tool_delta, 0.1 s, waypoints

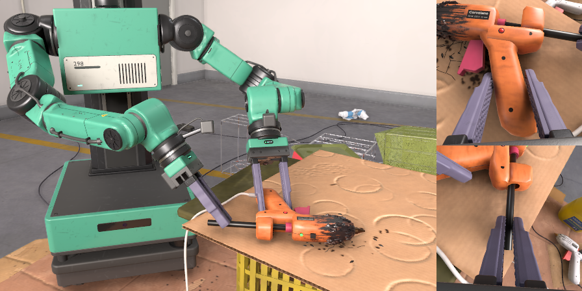R 9 367 657, 61 75 -27, -20 -18 -96, 9. L 111 371 715, 8 78 -62, -99 2 -11, 41. Camera 752, 0 32 95, 100 0 0

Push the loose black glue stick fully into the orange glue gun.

R498497494501503500491 L501498502502500495487
